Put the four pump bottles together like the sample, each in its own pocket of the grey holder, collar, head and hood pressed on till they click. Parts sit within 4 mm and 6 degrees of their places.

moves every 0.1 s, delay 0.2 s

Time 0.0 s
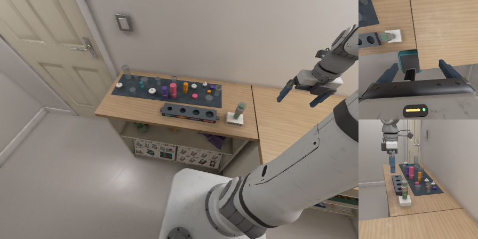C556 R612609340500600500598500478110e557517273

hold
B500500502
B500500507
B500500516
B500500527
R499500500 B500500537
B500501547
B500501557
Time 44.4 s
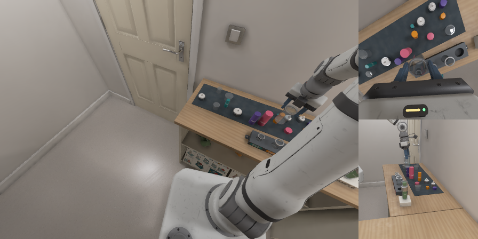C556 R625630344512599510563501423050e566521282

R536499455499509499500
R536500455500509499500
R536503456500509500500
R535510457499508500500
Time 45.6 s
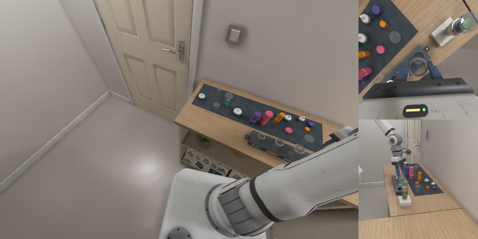C556 R657646304514599506540500408050e585526273

hold
hold
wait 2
R500507500
R499514500
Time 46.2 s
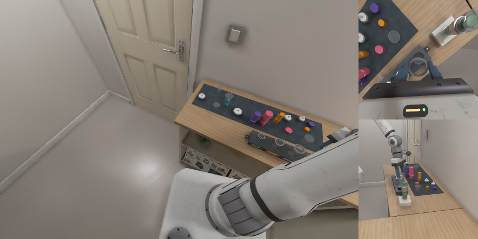C556 R656648304514599506540500408050e587526274

R499516500
R499513500
R500513500
R500514500
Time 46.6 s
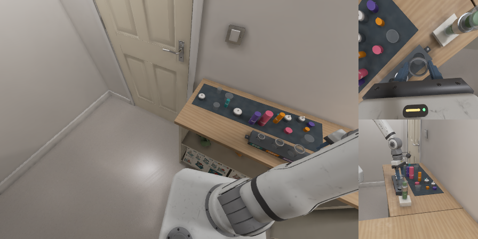C556 R656653304514599506540500408050e589528275

R500512500
R500507500
hold
hold
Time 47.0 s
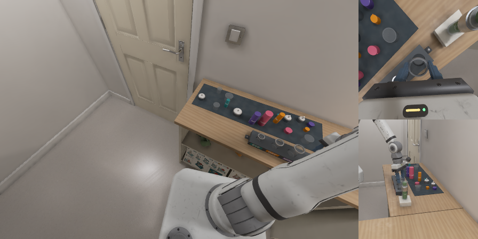C556 R656658304514599506540500408050e592530276

hold
R500500500500500500514
hold
hold
hold
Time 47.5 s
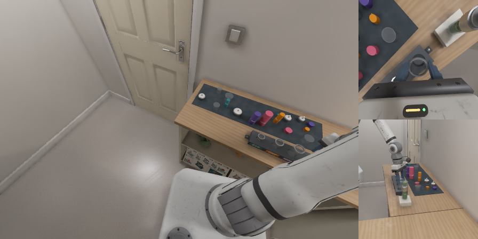C556 R656659304514599506540500408050e593531277

hold
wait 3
R500491500
R499482501500500500477
R497475509499498501500
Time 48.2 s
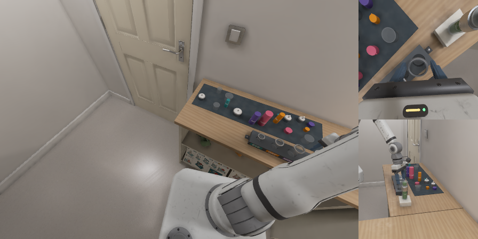C556 R656659304514599506540500408064e593531277

R494474520499494501500
R491479536498490502500
R487487547498488503500
R485494554498486503500
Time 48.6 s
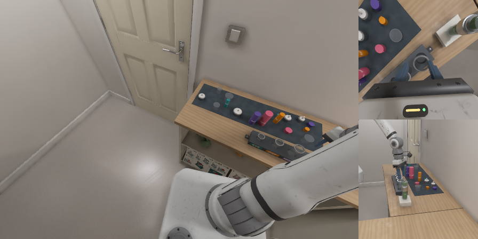C556 R655650308513599506543500410047e587527276

R484498555498486503500
R484499554498486503500
R485500554498486504500
R485502554498486504500
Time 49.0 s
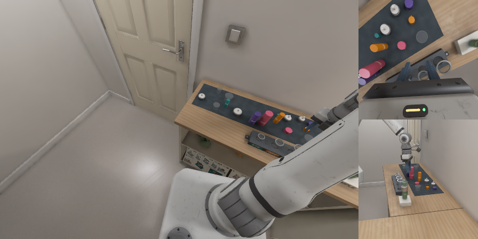C556 R649646329508600504560499420041e586529285

R485504553498486503500
R487507546498487502500
R490511537499490502500
R493514524499494502500
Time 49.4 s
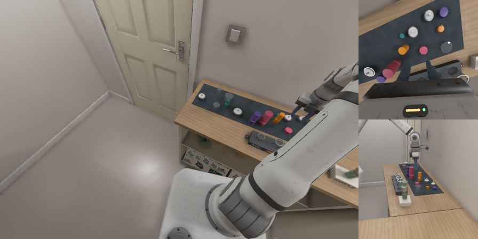C556 R643647352502600502575499433041e587536298

R496515513500497501500
R498512505
R500508501
R500504500
